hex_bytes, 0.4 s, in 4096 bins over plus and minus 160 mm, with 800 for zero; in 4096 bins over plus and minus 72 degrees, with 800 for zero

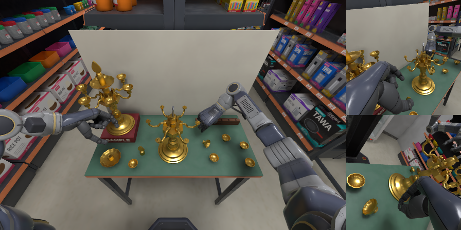R 154 563 422, -20 98 7, -80 -12 -59, 0, tips 14 41 124, 17 53 126, 7 44 69, -10 40 61, -21 39 55. L -211 381 273, 52 85 -6, -40 18 -90, 32, tips 15 -14 124, 15 -79 125, 6 -43 74, -10 -40 66, -21 -39 59. Base. Head 0 47. Camera 673, 0 73 68, 100 0 0

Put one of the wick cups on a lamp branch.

90C78A91288A928731BDA7FE6E48057E794580A80080083F8027FE8377F3805831800800800800800800AA9800800800800800800800800800800800800800800800800800800800800
